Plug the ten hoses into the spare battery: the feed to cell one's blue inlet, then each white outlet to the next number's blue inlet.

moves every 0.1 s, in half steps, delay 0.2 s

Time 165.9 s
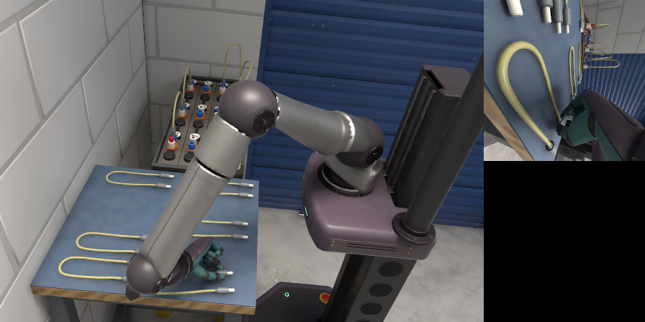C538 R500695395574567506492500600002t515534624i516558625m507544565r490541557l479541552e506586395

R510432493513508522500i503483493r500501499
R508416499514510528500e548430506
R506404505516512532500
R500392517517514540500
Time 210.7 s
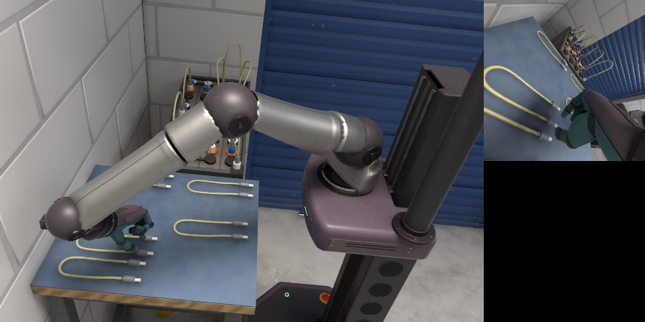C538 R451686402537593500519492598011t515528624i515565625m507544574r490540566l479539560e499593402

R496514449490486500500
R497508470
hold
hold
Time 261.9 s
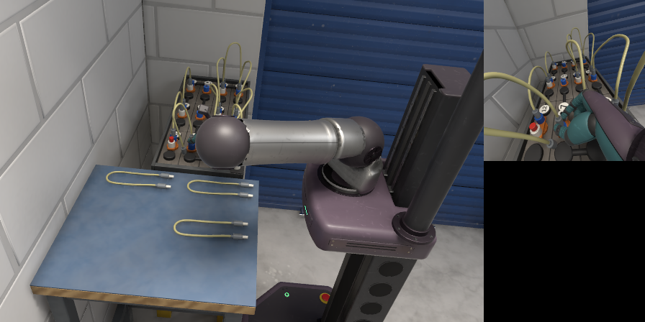C538 R474684512431567527535498594005t520532624i516560625m507545563r490543556l478542551e497604398

R500484503497500500500i500501500m500500501r500500501l500500501e504478508
Rt498499500i500502500m500499505r500500503l501498503
Rt496499500i499502500m500499504r500499503l501498505
Ri499502500m499499507r500498506l500499503
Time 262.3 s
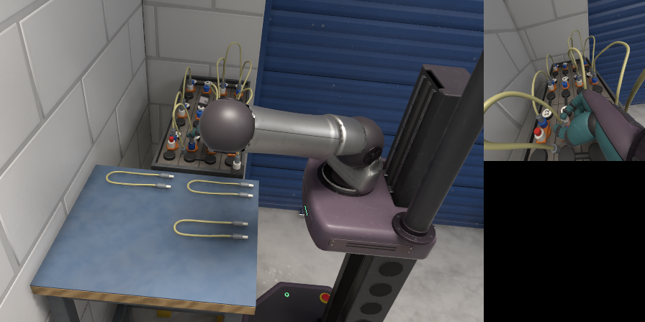C538 R473679513431567526535499594006t520531624i516561625m507545563r490543556l478542551e498598400

Rt497499500r500499504l500500502
Rt498504500i500495500m500500507r500499506l501499505
R500500500i501495500l501499504
Ri501495500
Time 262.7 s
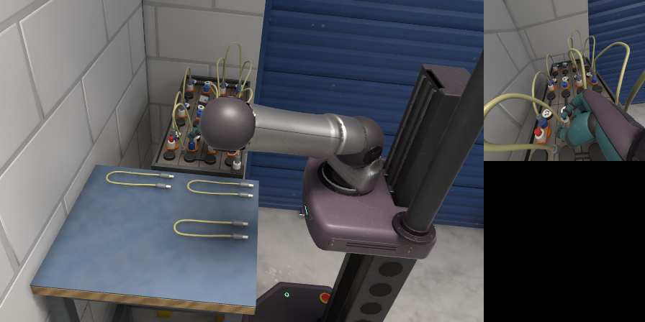C538 R473679512431567526535500594008t516531624i515564625m506543570r490541562l478540555e498597400

Rt500504500i501495500
R500498500i500495500
Rt500504500i500495500
R500500500t500504500i501496500
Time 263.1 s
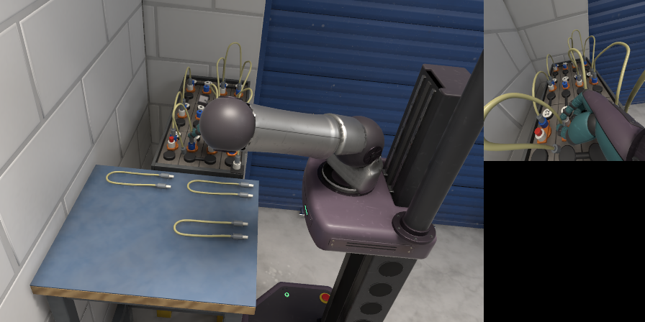C538 R473679512431567526535500594001t515535624i516558626m507543574r490540566l479539559e498597400

R500504500t500505500i500500499
R500510500t500507498i501492497m500500499
R500518500t501511496i502487495m500500497r500500497l500500498
R500524500t501515494i503481494l501500497
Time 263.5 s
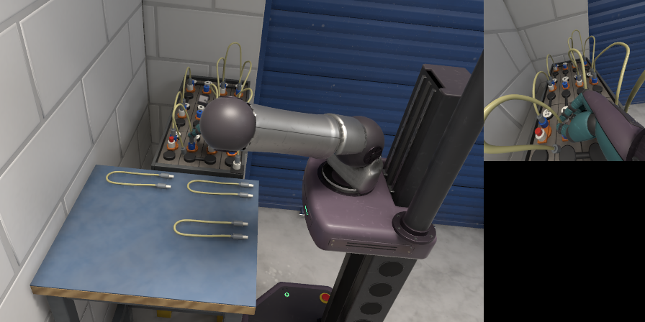C538 R473679512431567526535500594000t515536625i516555626m507544574r490540566l479539559e498597400

R501528498t501517494i503480493m500500497r500500497
R500532497t501519493i504479492m500500497r500500497l501501497
R497534498t499521492i501477490m500500497
R496534499i497478490m500500497r500500497l500500498
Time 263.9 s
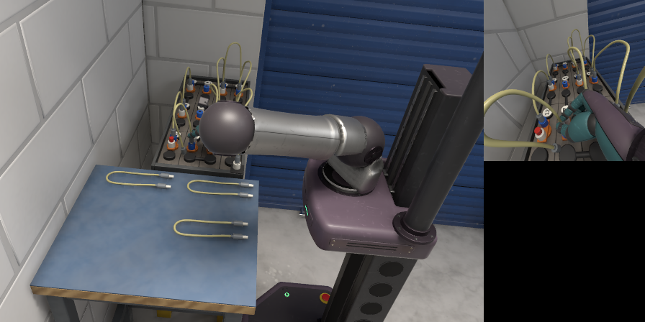C538 R473680512430566527535500594000t518537625i519554626m507544571r490540563l479539557e498599399

Ri502476489m500500497r500501497l500500498
R498526499m500500497l500501498
R498518499m500500497r500501497l500501498
R500508500
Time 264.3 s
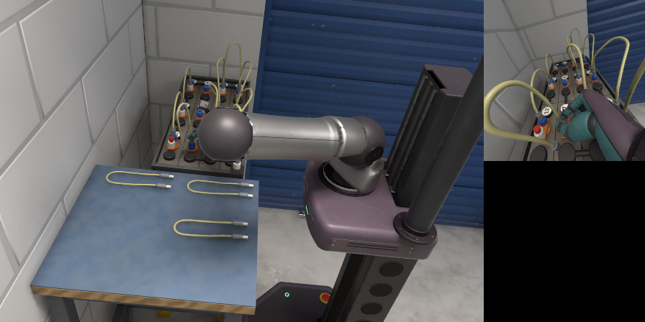C538 R473682512430566527535500594000t519539624i518555627m507544568r490540560l479539554e497602399

R502500501m500501498r500501498l500501498
R502494501
R503494502
hold
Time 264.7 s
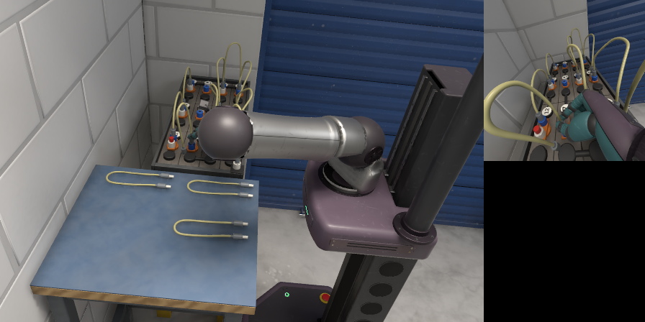C538 R473682512430566527535499594000t518539624i517555627m507544564r490542557l478541552e497601399

hold
hold
hold
hold
